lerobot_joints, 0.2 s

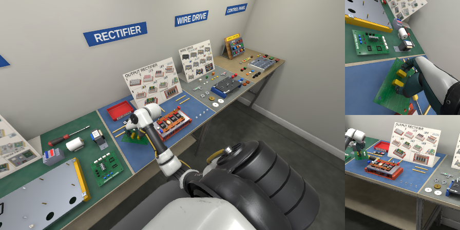R joints 15 -4 107 21 -91 -36, 482 -136 98, 3 2 -100, 74 67 3, 44, tips 15 17 124, 24 77 125, 6 77 125, -10 42 56, -22 41 51. Torso joints 447. Base. Head -39 48. Camera 53 -52 698, 52 -42 -75, -63 -77 0
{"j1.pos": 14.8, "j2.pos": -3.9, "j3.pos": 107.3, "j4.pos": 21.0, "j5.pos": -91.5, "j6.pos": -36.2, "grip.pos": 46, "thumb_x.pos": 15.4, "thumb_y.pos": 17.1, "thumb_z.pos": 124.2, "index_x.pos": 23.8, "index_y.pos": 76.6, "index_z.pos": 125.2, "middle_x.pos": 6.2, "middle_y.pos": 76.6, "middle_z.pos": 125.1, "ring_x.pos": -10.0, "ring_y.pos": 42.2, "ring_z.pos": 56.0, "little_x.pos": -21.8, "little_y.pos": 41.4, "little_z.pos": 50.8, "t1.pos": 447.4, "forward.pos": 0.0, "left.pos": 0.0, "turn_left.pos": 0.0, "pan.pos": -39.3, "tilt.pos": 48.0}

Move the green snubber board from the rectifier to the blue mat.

{"j1.pos": 13.0, "j2.pos": -3.4, "j3.pos": 100.5, "j4.pos": 23.3, "j5.pos": -84.9, "j6.pos": -41.7, "grip.pos": 31, "thumb_x.pos": 17.2, "thumb_y.pos": 40.3, "thumb_z.pos": 119.0, "index_x.pos": 22.6, "index_y.pos": 64.0, "index_z.pos": 123.2, "middle_x.pos": 6.3, "middle_y.pos": 65.0, "middle_z.pos": 122.2, "ring_x.pos": -10.5, "ring_y.pos": 41.7, "ring_z.pos": 56.6, "little_x.pos": -21.1, "little_y.pos": 40.6, "little_z.pos": 51.5, "t1.pos": 447.3, "forward.pos": -0.1, "left.pos": 0.0, "turn_left.pos": 0.0, "pan.pos": -39.2, "tilt.pos": 48.0}
